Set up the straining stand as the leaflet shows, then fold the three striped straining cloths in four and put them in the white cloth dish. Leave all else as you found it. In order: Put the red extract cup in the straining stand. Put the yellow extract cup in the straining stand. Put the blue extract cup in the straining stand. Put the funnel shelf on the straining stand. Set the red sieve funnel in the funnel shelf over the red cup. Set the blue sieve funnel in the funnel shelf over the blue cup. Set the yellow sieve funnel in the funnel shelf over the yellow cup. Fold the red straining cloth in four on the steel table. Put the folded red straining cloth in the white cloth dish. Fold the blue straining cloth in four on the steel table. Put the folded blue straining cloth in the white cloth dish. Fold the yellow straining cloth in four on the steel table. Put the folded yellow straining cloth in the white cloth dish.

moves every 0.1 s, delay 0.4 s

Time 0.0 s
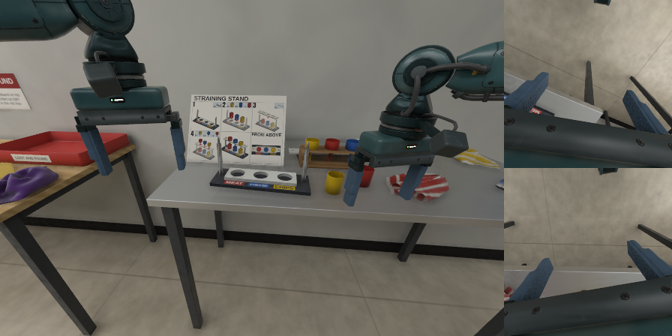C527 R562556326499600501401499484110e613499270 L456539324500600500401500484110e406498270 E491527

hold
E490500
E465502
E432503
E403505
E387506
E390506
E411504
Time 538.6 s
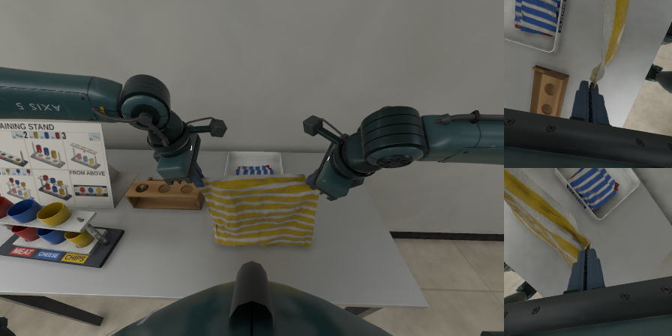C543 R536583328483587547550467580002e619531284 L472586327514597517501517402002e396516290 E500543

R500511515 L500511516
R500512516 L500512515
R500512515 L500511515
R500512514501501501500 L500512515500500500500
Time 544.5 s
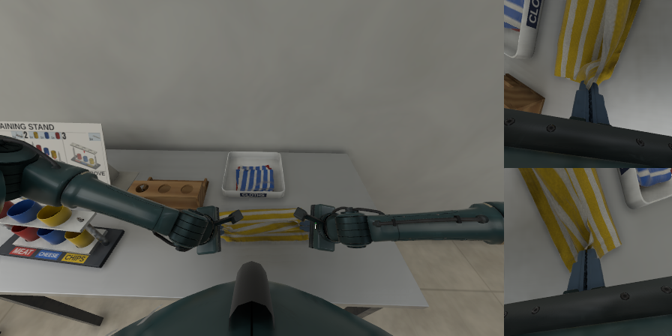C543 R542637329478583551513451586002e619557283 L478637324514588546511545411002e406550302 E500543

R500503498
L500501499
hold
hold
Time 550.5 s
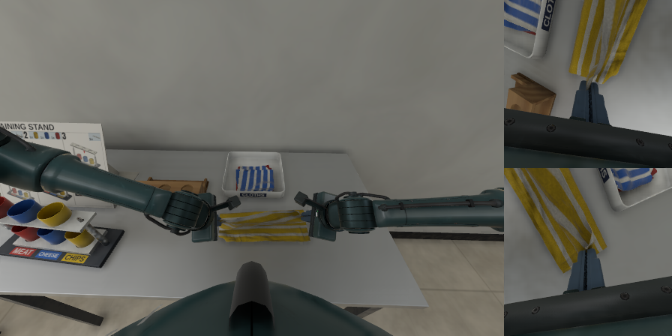C543 R542625332480584551523453585002e619551284 L477626327514590541510540409002e404540301 E500543

R498490518499506503500 L498491518496501501500
R498492519498506503500 L498494519496501500500
R498495520498506503500 L498496521495501500500e506494503
R498496520499506503500 L497497521495501500500
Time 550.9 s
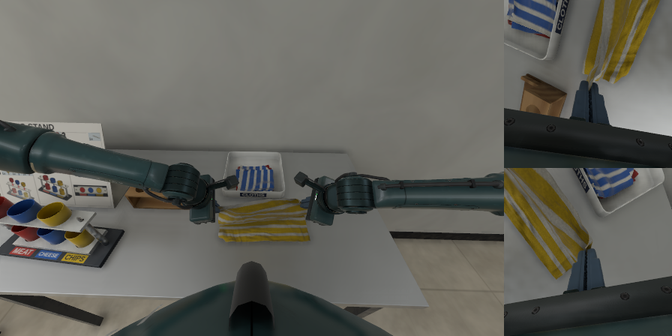C543 R541618338482584551532456584002e618548286 L476619333514593535509534406002e403533300 E500543

R498497520499506503500 L497498520496501500500
R498498519498506503500 L498499519496501500500
R498499518498505502500 L498500519496501501500
R499500517499504502500 L499500518497501501500
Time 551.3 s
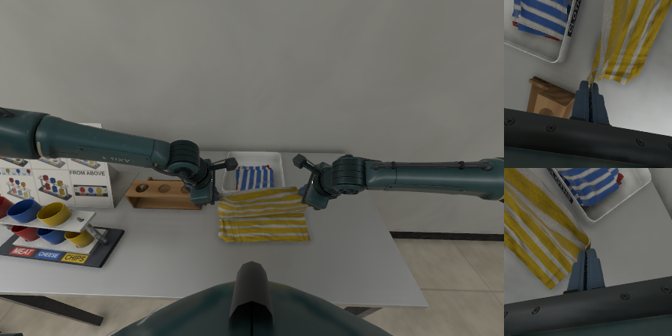C543 R540614347482584551542460581002e616546289 L475616342514595528508527404002e405531301 E500543

R499502516499503502500 L499502516498500500500
R499503514500503502500 L499503515
R499504512500502501500 L499504513499500500500
R500505511500502501500 L499505511
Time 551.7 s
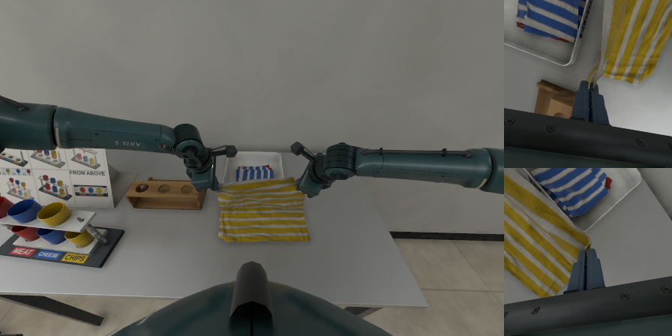C543 R539613355483585550550464578002e612546293 L474616351514597521507521402002e408532303 E500543

R500505509500502501500 L499505510499500500500
R500504508 L500504508
R500503506500501501500 L500503506
R500503505 L500503505499500500500
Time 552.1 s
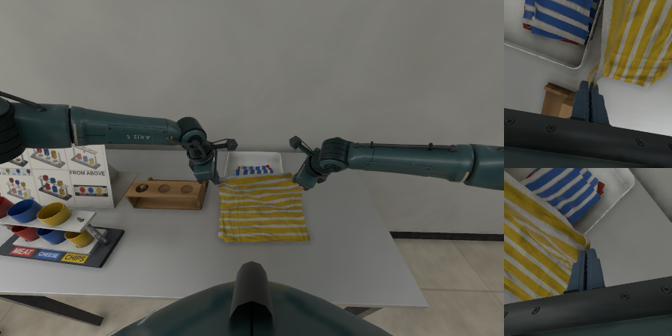C543 R539615361483585550555466577002e609547295 L473617357514597519507518402002e411534305 E500543

R500503504500501500500 L500502505
R500502503 L500502503
hold
hold
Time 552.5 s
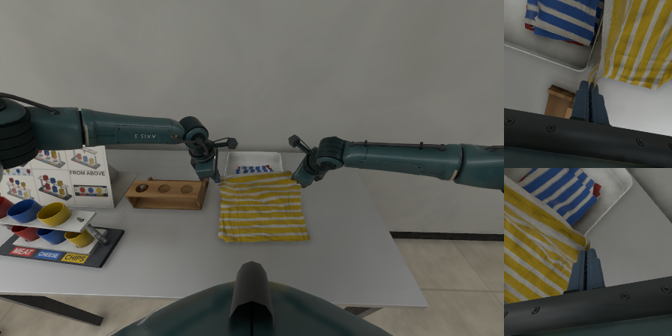C543 R539616365483585550557467575002e607548296 L473619361514597518506517402002e413536306 E500543

L500500500
hold
hold
R500500499 L500500498
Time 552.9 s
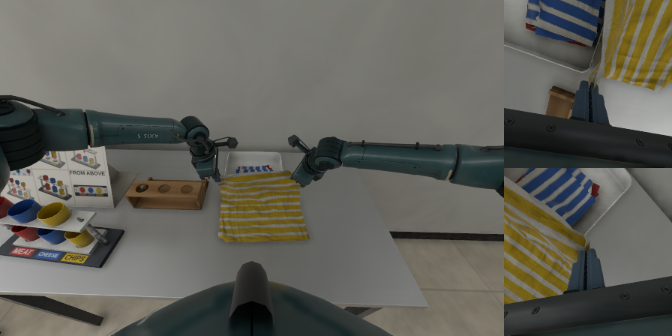C543 R539617366484585550557467575002e606549297 L473620362514598517506517402002e414537306 E500543

R501500497 L501500496
R501501494500499500500 L501500495501500500500
R501502492500498500500 L501501493
R502502490500497500500 L501501490502500500500
R502502489500497500500 L500502489
R502503487501497500500 L501502487503500501500e497492498
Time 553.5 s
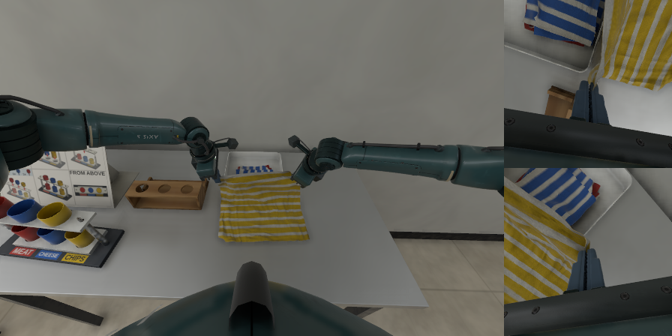C543 R539617365483585550557467575002e607549297 L473620361514597518506517402002e414537306 E500543

R503503485501496499500 L501502485504500501500
R503503484501496499500 L502502484504500501500
R502503484501496499500 L501502484503499501500
R502504483501496499500 L501502484504499501500
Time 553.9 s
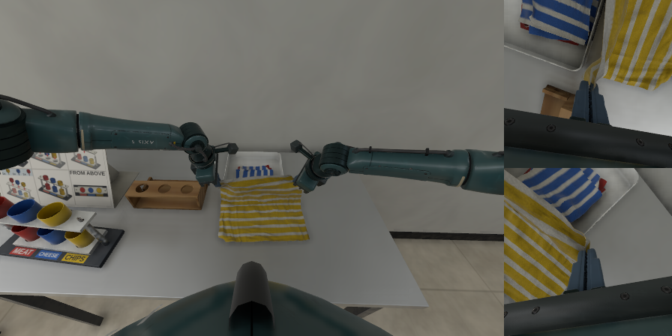C543 R539618361481585550554466577002e609549294 L473620357513597521507520402002e412536305 E500543

R502503483502496499500 L502502484504500501500
R503503484502496499500 L502503483504500501500
R503504485501495499500 L501504484504500501500
R502506485501495499500 L501504485504500501500
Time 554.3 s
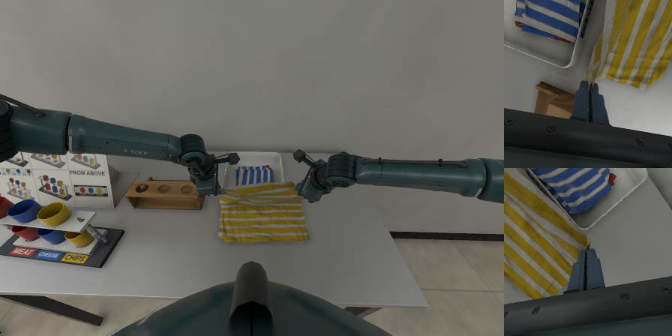C543 R541620354479584550548464580002e613549291 L474621350512596527507526404002e410533304 E500543

R502507485501496499500 L502505485504499501500
R502508485501496500500 L502507485503499501500
R503509485501495500500 L502508485503500501500
R503510486502495499500 L502510485503500501500
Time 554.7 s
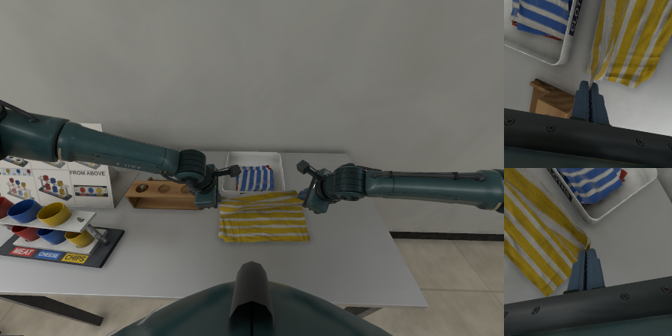C543 R542621347477583551542461582002e617550287 L475623343510594533506533406002e408533303 E500543

R502510487502496499500 L501510487503500501500
R502511487501496500500e503499496 L502511488503500501500e504508503
R502512488501495500500e502496498 L502511488503500501500e505507502
R502512488501495500500e502500497 L502512488503500501500
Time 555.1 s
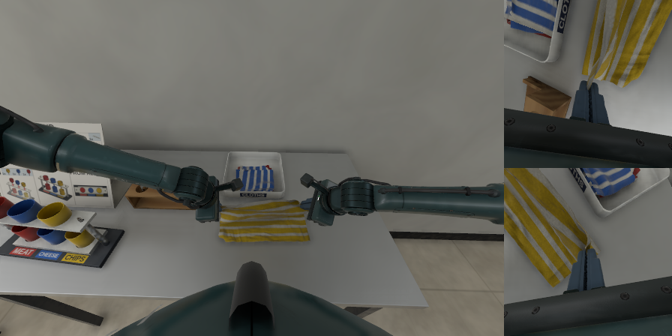C543 R543625340474582551536459584002e620552283 L476626336509592538507538408002e408535303 E500543

R502512488501496500500 L501512488503499501500
R502512489501496500500 L501512489503499501500
R502511491502496500500 L501512490502500501500
R501510493502496500500 L501510492502500501500
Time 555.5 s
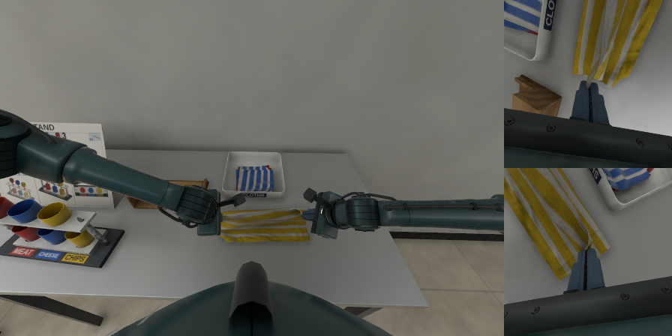C543 R544630334471581551529457585002e622552281 L477631331508590542506542409002e410539304 E500543

R501510493501497500500 L501509494
R501508494500498500500 L501509495501500500500
R501507495500498500500 L500508495502500500500
R501506496501498500500 L500507496
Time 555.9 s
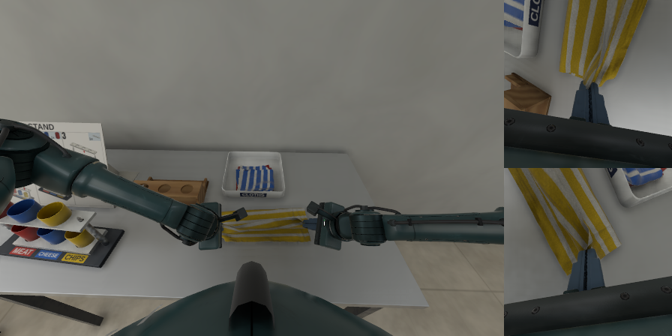C543 R544635330467580551524455586002e623554278 L477636326506589546506545411002e411545305 E500543

R501505497501498500500 L500505497
R500504498 L500504498
R500503499500499500500 L500503498
L500501499501500501500
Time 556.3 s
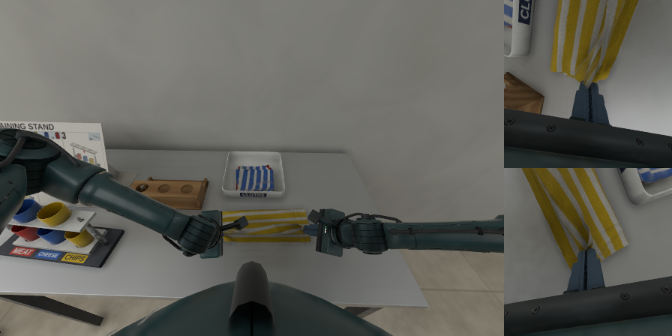C543 R545639327466579550521455587002e624556277 L478639323506588548506547412002e412549305 E500543

L500500500
L500500500500500500500
hold
hold
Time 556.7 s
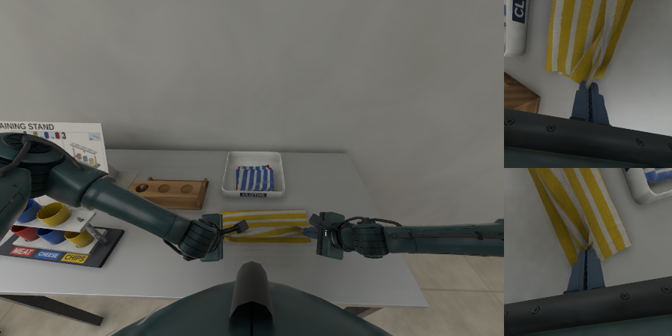C543 R545640327464579550520454587002e624557276 L478641323505588548506548412002e413551305 E500543

R500499501 L500498501
R500497501 L500497502
R500495502500501500500 L500495503
R500493503500502500500 L500493504499500499500
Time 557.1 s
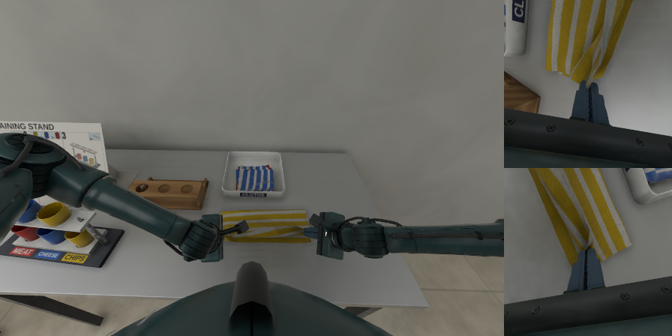C543 R545640327464579550520454587002e624557276 L478641322505587548506548412002e413551305 E500543

R500492505499502499500 L500491505
R500490506499502499500 L500490506499500500500e499488501
R499488507499503499500 L499489507498500499500e498486500
R499487508499504499500 L499487509498501499500
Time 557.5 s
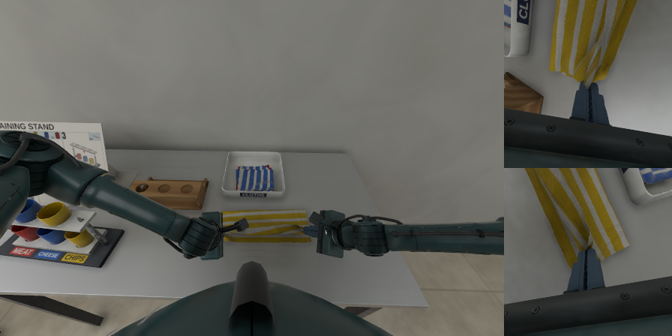C543 R545639327465579550521454586002e624556276 L478639324505588548506548412002e413550305 E500543

R499486510499504499500 L499485511498501499500
R500485512499504499500 L500484512498500499500
R500484513498504500500 L500484512497500499500
R499484514498505500500 L499484513496500499500
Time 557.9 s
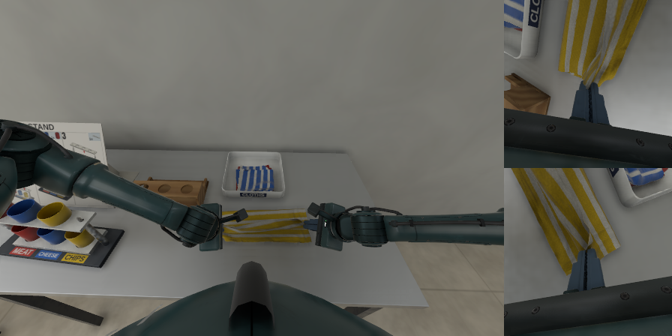C543 R544634330468580551524455586002e623554278 L478635326507589546507545411002e412545305 E500543

R498484514499505500500 L498485514496501499500
R499484514499505501500 L498485514496501500500
R499484514498506501500 L499485514496500500500
R498484514498506501500 L500485515495500499500e501485499
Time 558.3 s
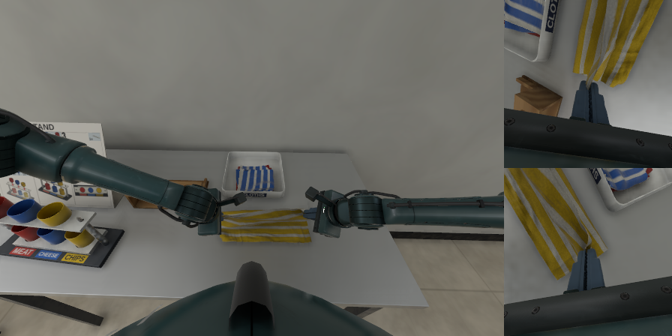C543 R544627335472582550530457585002e622550280 L477628332508591542507541409002e410539304 E500543

R498486516499506501500 L498487517495501499500
R499488517499506501500 L498489517495501500500
R498491519498506502500 L499494518495500500500
R499495520498507502500 L499497520495500500500
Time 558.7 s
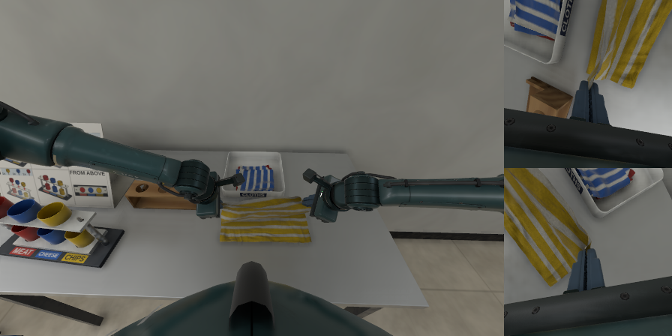C543 R543620342475582551537460584002e620546284 L477621338509593536507535407002e408533303 E500543

R499499520498506501500 L498501520496500500500
R499501520498505501500 L498503519497500500500
R498502518499504502500 L499504518497501500500
R499503516499504502500 L499504517497500500500
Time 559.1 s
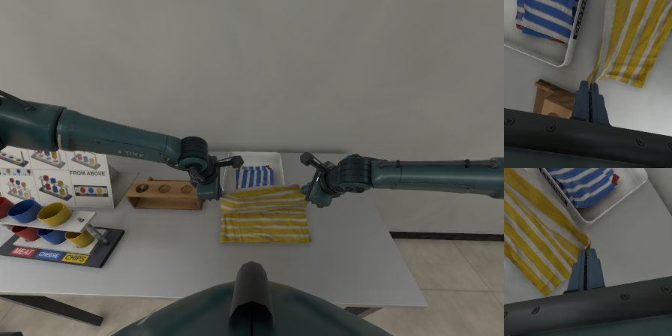C543 R543615349478583551546463581002e617544287 L476617346510595528507527404002e410530303 E500543

R500505514499503501500 L500506514497500500500
R499506512499502501500 L500507512
R500508509499502501500 L500509509499500500500
R500509506 L500510506499500500500
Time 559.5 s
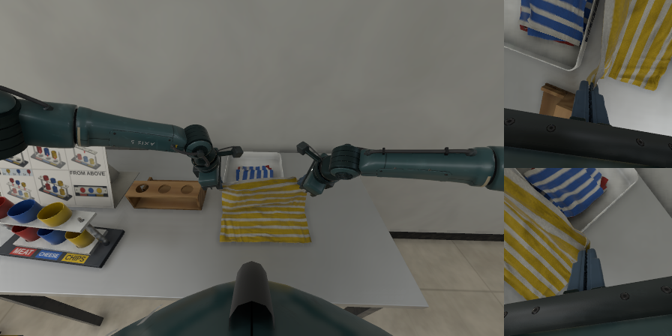C543 R542616358480584550553466578002e613544292 L476619355510597523506522403002e413532305 E500543

R500509504 L500510504
R500508503 L500508503
R500507502500501501500 L500507503
R500506501 L500506502499500500500
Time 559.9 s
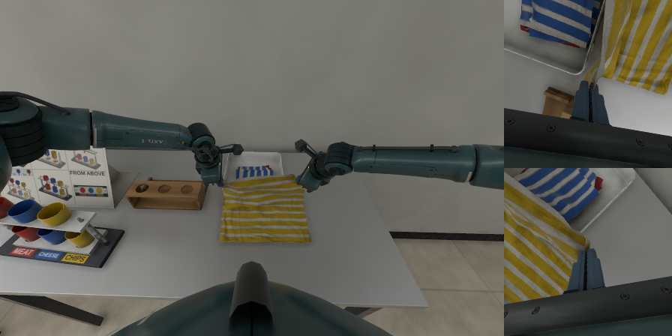C543 R542619363480585549556468577002e610545294 L476622359510597520506520402002e416536307 E500543

R500504501 L500505501
R500503501 L500503500
hold
hold
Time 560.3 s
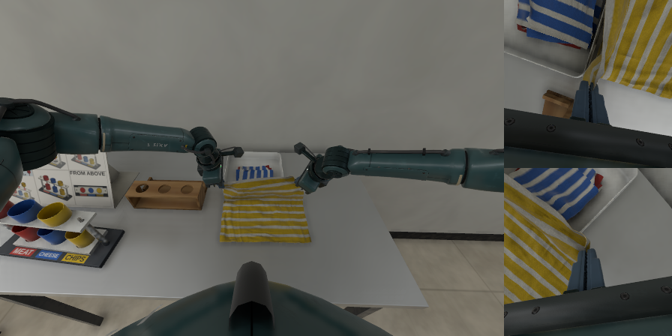C543 R542622364480584550557469576002e609547295 L476626361510598520506519402002e417539308 E500543

L500500500
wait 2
R501500498 L500500498
R501500496500499500500 L500500497501500500500
R501500495 L501499495
R501500493500499500500 L501498493502500500500
